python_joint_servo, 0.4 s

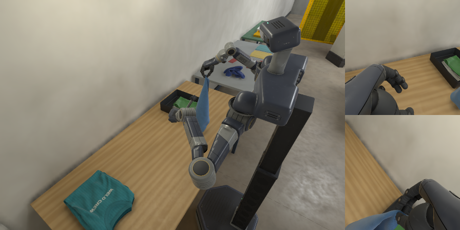R joints 70 75 -60 115 74 -83 16, 459 -247 1331, 7 2 -100, 93 36 7, 1, tips 14 41 123, 23 57 125, 6 57 125, -10 43 56, -22 42 51. L joints 81 75 -95 126 66 -47 60, 421 150 1245, 0 -55 -84, -100 0 0, 36, tips 15 -21 124, 24 -72 125, 6 -72 125, -10 -40 66, -22 -39 60. Torso joints 835. Base. Camera -24 888 1987, 43 -63 -64, -83 -56 0
right.servo_j([1.216, 1.303, -1.055, 2.008, 1.298, -1.456, 0.285])
right.gripper.move(0.001)
right.move_thumb(0.014, 0.041, 0.123)
right.move_index(0.023, 0.057, 0.125)
right.move_middle(0.006, 0.057, 0.125)
right.move_ring(-0.010, 0.043, 0.056)
right.move_little(-0.022, 0.042, 0.051)
left.servo_j([1.411, 1.314, -1.653, 2.192, 1.157, -0.828, 1.039])
left.gripper.move(0.036)
left.move_thumb(0.015, -0.021, 0.124)
left.move_index(0.024, -0.072, 0.125)
left.move_middle(0.006, -0.072, 0.125)
left.move_ring(-0.010, -0.040, 0.066)
left.move_little(-0.022, -0.039, 0.060)
torso.move(0.835)
base.move(0.000, 0.000, 0.000)

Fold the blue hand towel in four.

right.servo_j([1.156, 1.365, -1.094, 2.051, 1.154, -1.516, 0.619])
right.gripper.move(0.000)
right.move_thumb(0.017, 0.056, 0.117)
right.move_index(0.022, 0.048, 0.122)
right.move_middle(0.005, 0.049, 0.121)
right.move_little(-0.021, 0.042, 0.051)
left.servo_j([1.470, 1.273, -1.718, 2.147, 1.197, -0.760, 0.926])
left.move_thumb(0.015, -0.022, 0.124)
left.move_ring(-0.010, -0.041, 0.066)
left.move_little(-0.021, -0.039, 0.060)
